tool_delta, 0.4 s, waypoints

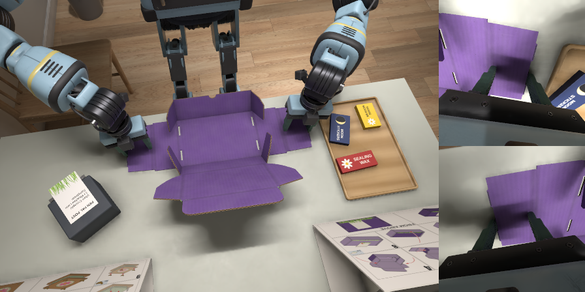R -250 769 353, 8 100 -2, 96 -8 26, 61. L 219 768 419, -8 99 -6, 100 9 3, 61. Base. Camera 784, -1 91 42, 100 2 0

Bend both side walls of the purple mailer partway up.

R499508496499470509499 L501492496502470491499 B500500500
